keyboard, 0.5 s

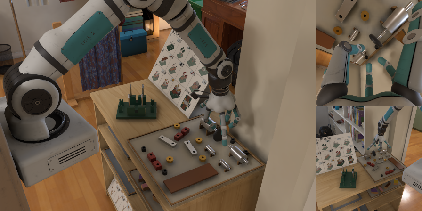R 233 715 957, 15 98 9, 96 -17 23, 49, tips 0 -32 147, 113 -37 129, 19 26 146, -19 26 146, -112 -36 129. Base. Camera 842, 0 55 83, 100 1 0

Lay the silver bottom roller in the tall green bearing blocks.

> d62 f35 s53 k2 q11 l2
